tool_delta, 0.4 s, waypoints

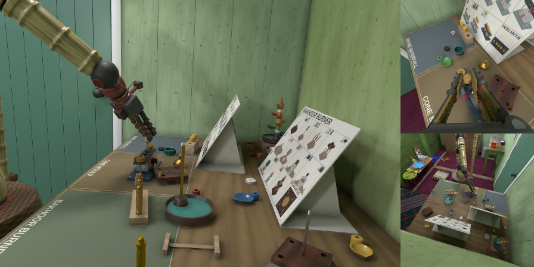R -183 236 992, 36 75 56, 84 1 -54, 22. Base. Camera 374, 1 22 97, 100 -6 0

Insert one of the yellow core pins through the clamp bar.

R497500504500500500491 B500499500
